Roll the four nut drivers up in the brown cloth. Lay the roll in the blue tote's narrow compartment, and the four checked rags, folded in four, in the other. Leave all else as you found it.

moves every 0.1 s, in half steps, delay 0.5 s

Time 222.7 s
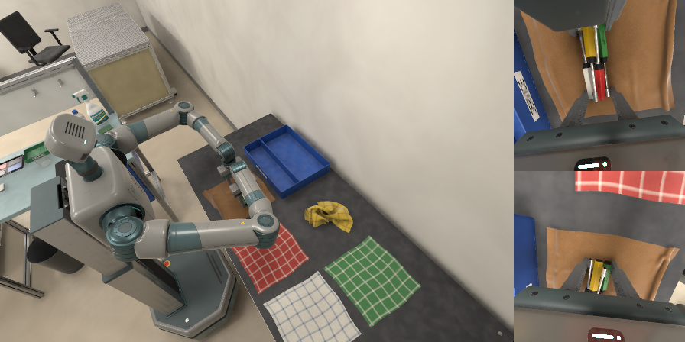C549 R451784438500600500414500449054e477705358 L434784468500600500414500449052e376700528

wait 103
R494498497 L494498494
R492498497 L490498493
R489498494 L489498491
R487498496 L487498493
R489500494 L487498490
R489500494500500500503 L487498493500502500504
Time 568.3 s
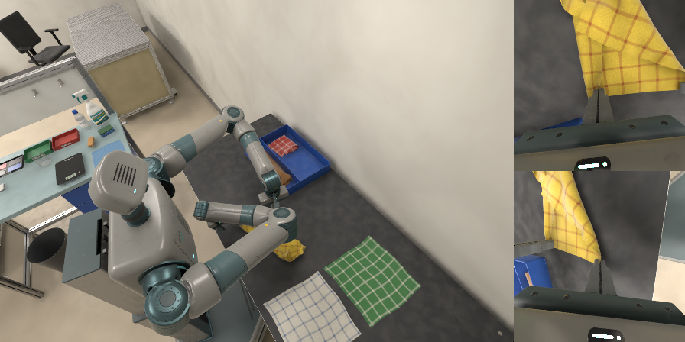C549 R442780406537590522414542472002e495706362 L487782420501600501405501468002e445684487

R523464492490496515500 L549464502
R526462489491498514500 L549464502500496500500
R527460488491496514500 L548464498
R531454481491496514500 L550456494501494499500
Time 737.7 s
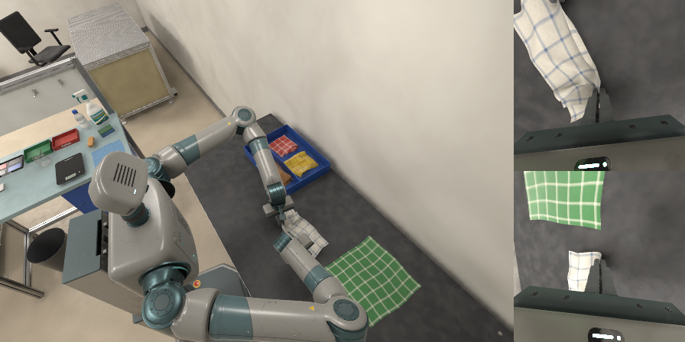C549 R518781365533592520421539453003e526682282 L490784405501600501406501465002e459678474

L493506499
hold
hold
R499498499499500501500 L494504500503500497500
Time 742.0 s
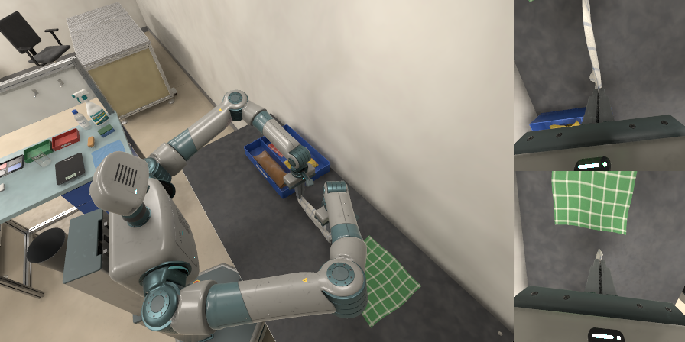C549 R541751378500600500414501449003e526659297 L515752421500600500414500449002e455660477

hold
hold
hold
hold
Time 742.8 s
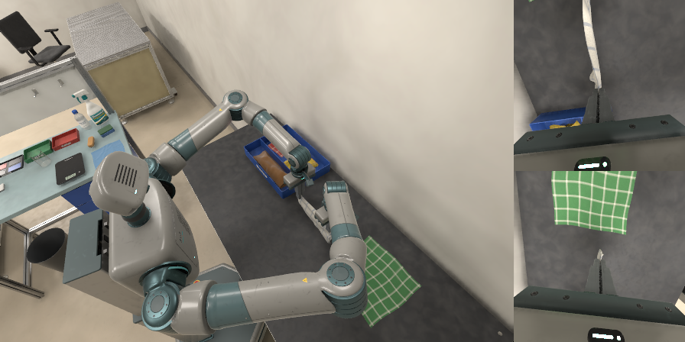C549 R541751377500600500414501449003e526659297 L515752421500600500414500449002e455660477

R499502504 L497500503
R497504508 L497504508
R496510516e501510527 L496512516
R493516518e501512530 L494518520
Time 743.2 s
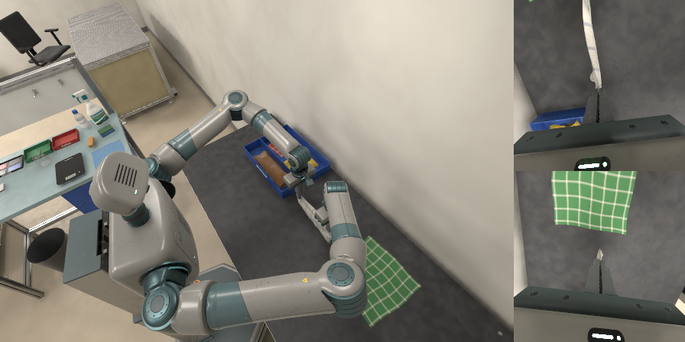C549 R541751377500600500414501449003e526659297 L515752421500600500414500449002e455660477

R490522518e500510525 L490522518
R487524513501500499500e501518518 L487522513501500499500
R483522505504500496500e501514504 L483522505503500494500
R479520496504500493500 L477520497504500493500
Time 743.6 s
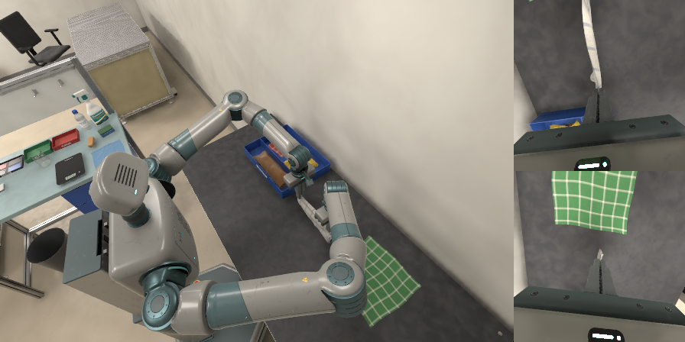C549 R541751378500600500414500449003e526660298 L515753422500600500414500449002e455660478

R470518487506500492500 L473518490504500490500
R466518483506500489500 L469516483506500489500
R463516480507500487500 L466516480507500487500
R462516478507500487500 L465516478507500487500
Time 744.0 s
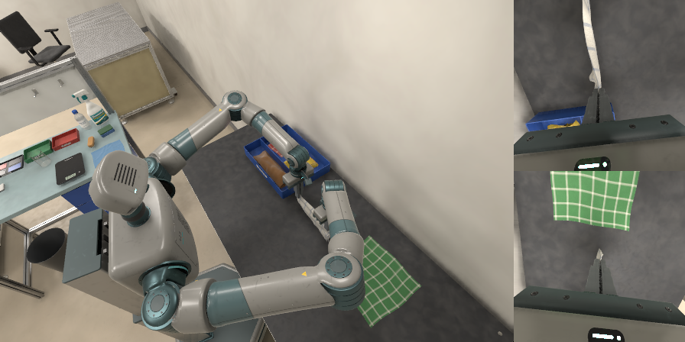C549 R539755381501600500414501449003e526661301 L513757425501600500414501449002e453662479

R462518478509500489500 L466516480507500487500
R462520478507500490500 L466518480507500487500
R463524480507500490500e502510482 L468522481507500487500
R465526481506500489500e502512487 L468524481506500489500
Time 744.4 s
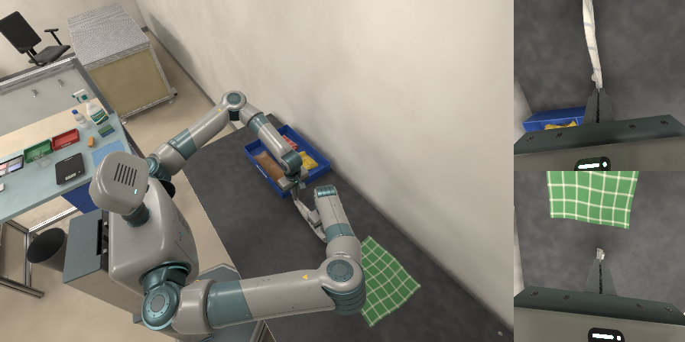C549 R535759380506600504414507449003e526661297 L509760423507600503414508449002e452663481

R466528480506500489500e502514487 L468526481507500490500
R468528481506500489500e502520490 L469526483507500490500
R468528481506500489500 L470526484507500490500
R469530483506500489500 L470526484506498489500
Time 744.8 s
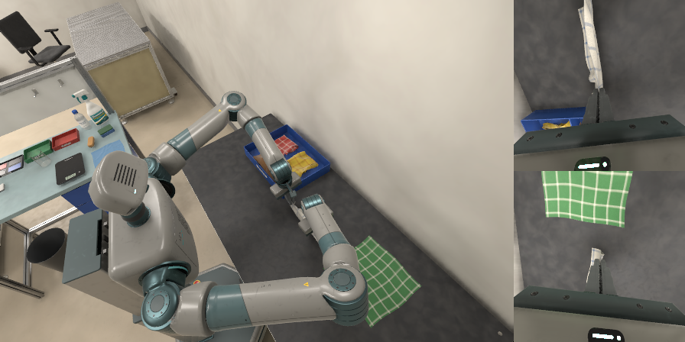C549 R528762376513599508415516450003e526662292 L504764420514599508415516450002e452664481

R470528484507500490500 L473526484506500489500
R473526487506500492500 L475524486504500490500
R475526486506500492500 L478524488506500492500
R478526486504500490500 L478522488506500492500
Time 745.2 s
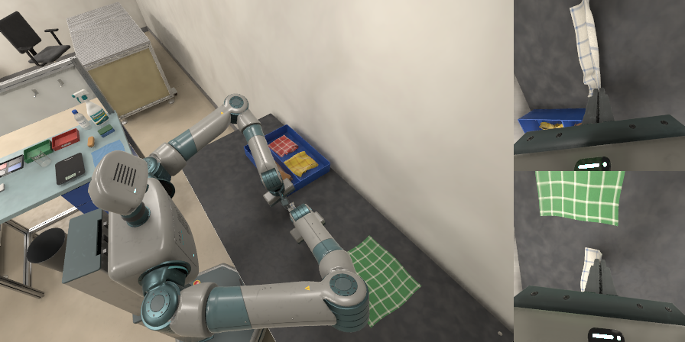C549 R523767373520597512416523450003e527665290 L499768417520597512416524451002e454668479

R478526486504500490500 L479524487506500492500
R478524488506500492500 L479522487506500492500e516524482
R478522488506500492500 L480520488504500493500
R480520488504500493500 L482518490504500493500
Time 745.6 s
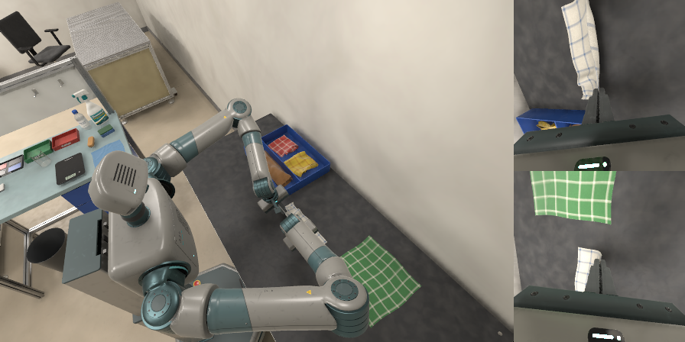C549 R518772370525595515418530452003e527670289 L494773414526595515418530452002e456673477

R482518490504500493500 L482516490503500494500
R485514493503500494500 L485512493501500493500
R486512494503500494500 L487510493503500494500
R490506496 L489508494
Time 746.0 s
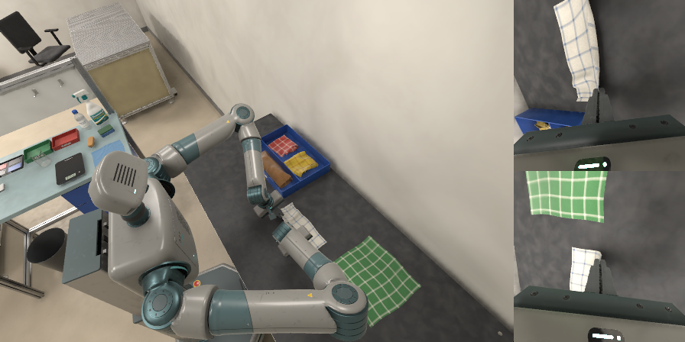C549 R515777368530594518419535452003e527676288 L491777412531593518420536453002e459677474

hold
R496500499
hold
hold
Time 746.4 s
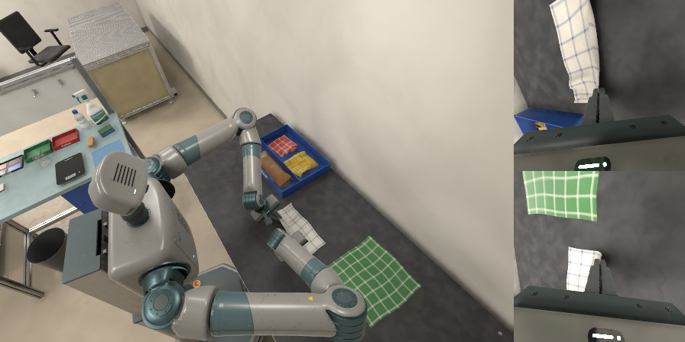C549 R512780366534592520421539453003e527680287 L488780411534592520421539453002e460681473

hold
R499498499500500500510 L497498500500500500510
hold
hold
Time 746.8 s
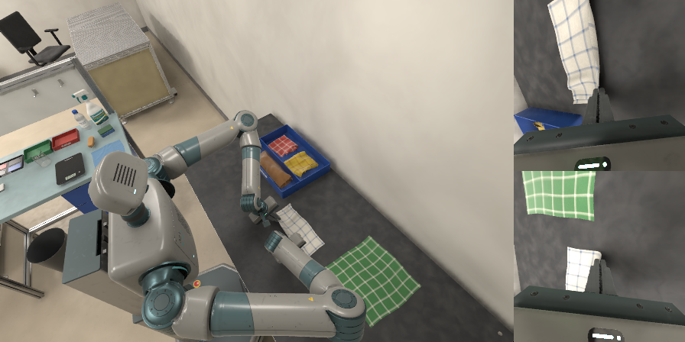C549 R511781366535591521421541454003e526681287 L488781410535591521421541454002e460682472

hold
R497498500500500500506 L500498500500500497506
L497498500
R496496499 L496496499
R494496497 L494496497500500500500
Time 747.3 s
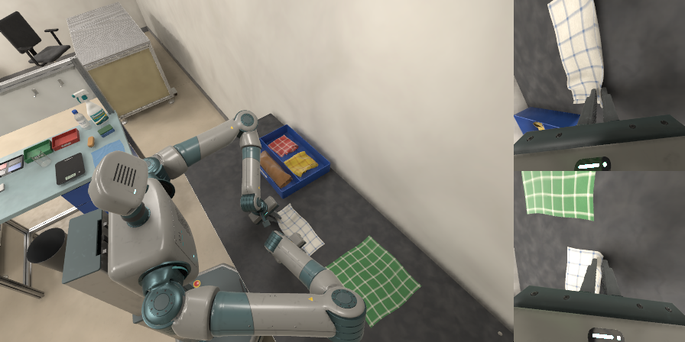C549 R511781366535591521421540453013e526681287 L487781410535591521421540454012e460682472

R492496497 L493494496
R489496494 L489496494499500504500
R485496493499500501504e501492504 L485494493497500506504
R480494488497500506500 L478494488494500511500
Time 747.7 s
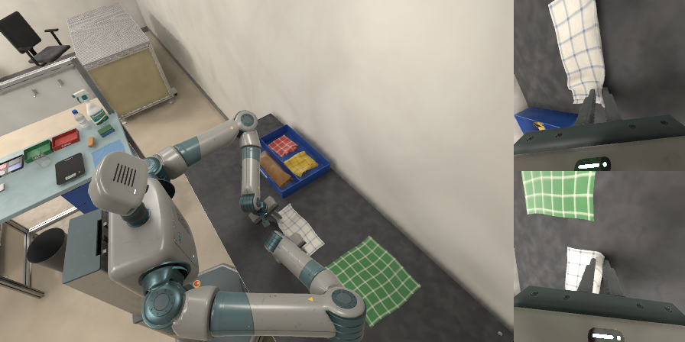C549 R511781366535592521421540453019e526681287 L487781410536591521422541454018e460683472

R476492487494500508500 L472492486493500515504
R475488486493500510500 L471488481488500520500
R479482484493500513505 L472484483486496520500
R495470477490500515500 L478478488483486520500
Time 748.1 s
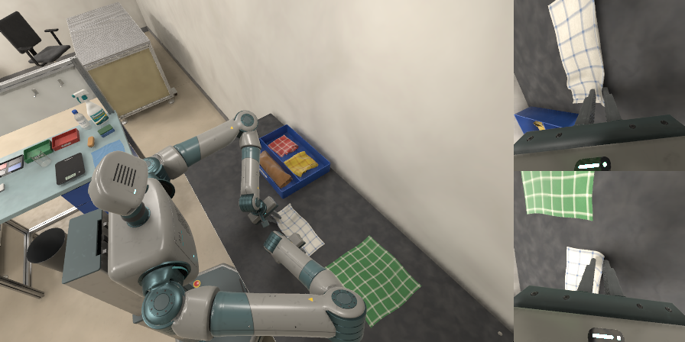C549 R510781365534592521421540453020e526681287 L486780410535592520421540453018e460682472

R510460470490500518503 L484472496483476517504e481474521
R526454464490500518500 L493470501484466515500
R534454458493500515500 L497470503487462510500
R542458454493500513500 L499476504489458508500
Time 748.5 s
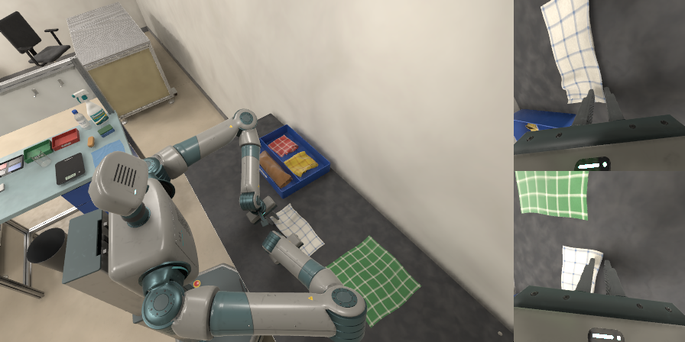C549 R507779363530594518419535452028e527678287 L482779407526595516418530452024e459680474

R544460451493500510504 L500478506490458507503
R547464451494500508500 L500482508491458506500
R550468451494500508500 L500486508491458503500
R554474453494500508500 L500490508491458503500
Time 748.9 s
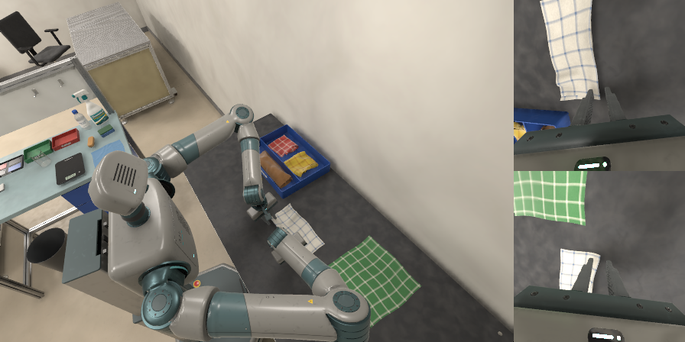C549 R509773358521597512417524450031e526668280 L480775406515598509424517438028e456676478

R560478453494500508504 L503494509491458503503
R566482453494502508500 L504498510490458504500
R568482453496502507500e488488467 L507500510491458503500
R574484456496500507500e489486472 L508500511493458504500
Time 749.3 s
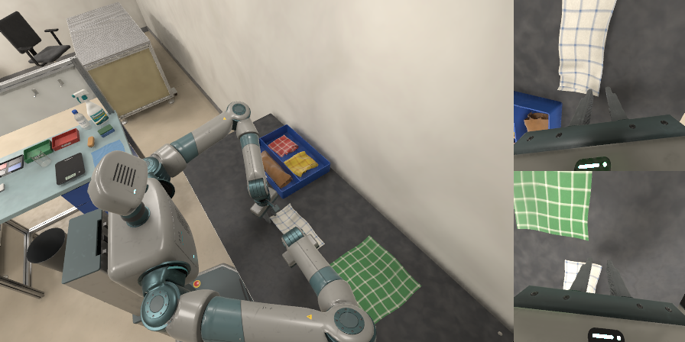C549 R517767350514599509415517450035e524661269 L480771408509599506441510420031e453676481

R575484457496500507504 L508500511493458504503e486506514
R581486460 L510502513493458504500e484506515
R582486461496500504500 L511502514491458503500e483508514
R588488461496500504500 L513504516493458501500e483512514
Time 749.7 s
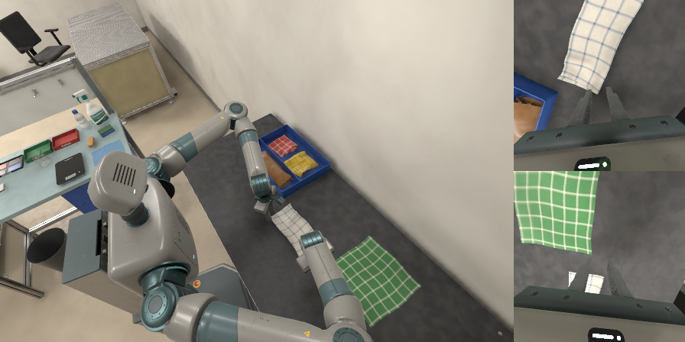C549 R528763342509599506414511450039e521658261 L481770409506600503463505407034e449678484

R590488463496500504504 L514506517493456501500e484510513
R594490464496500504500 L514508517496458501500e487514510
R597490464497500503500 L515510516496458501503e489516508
R599492464497500503500 L517510517496458501500e489514508
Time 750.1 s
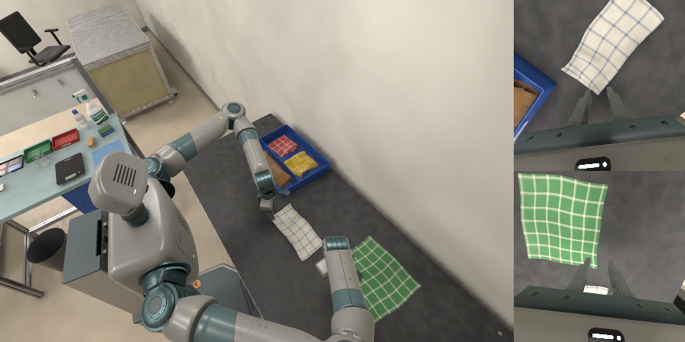C549 R541761335505600504414506449043e520657257 L483771411503600499488500401037e447679486

R599494467499500501503 L517514517496458501500e490514507
R598494469 L518514519497458500500e490514507
R598494471 L517516517497460500500
R584496474 L513516516499466501500
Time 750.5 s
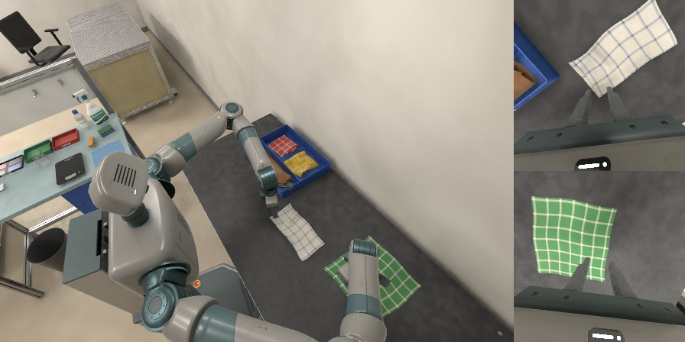C549 R557759329502600501414502449047e520658258 L485772414503600497513496401038e444681488

R564498482499500499500 L510512513499476501500
R534498489 L504506507500486500500
R514498495
hold
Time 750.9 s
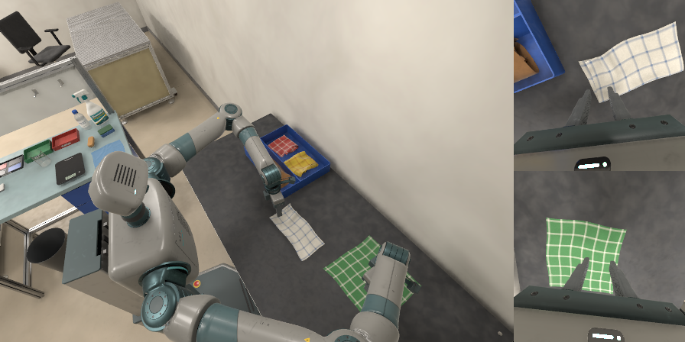C549 R575758323499600501414500449050e522662263 L489775417503600495538494408040e442684489

L497498500
hold
hold
hold
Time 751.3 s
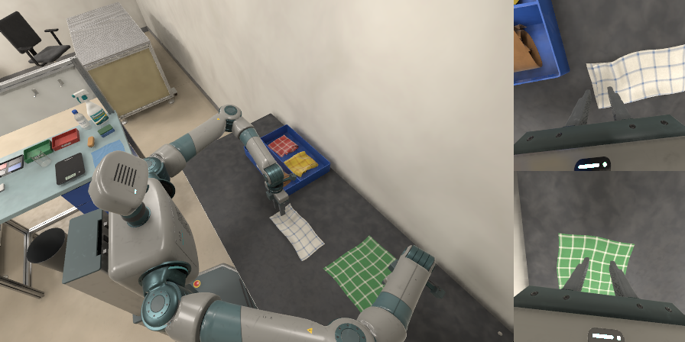C549 R586758320499600500414499449050e524665267 L491777419503600495551494414040e442685489

hold
R497496503
hold
hold
L504512501500494500500
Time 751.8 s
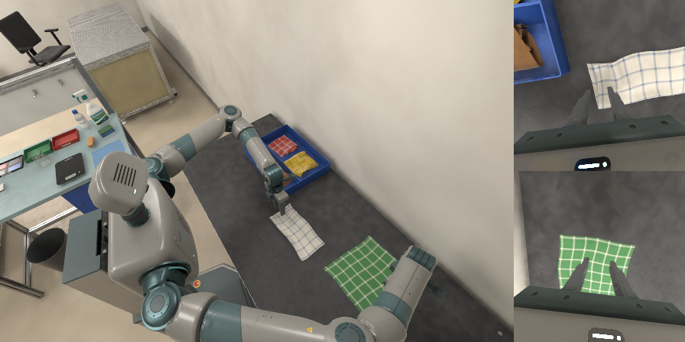C549 R586758320500600500414500449050e524665267 L491777419503600495551494414040e442685489

L510524504499490499500
L510532504499490499500
L504530504
L501524501
L499520499
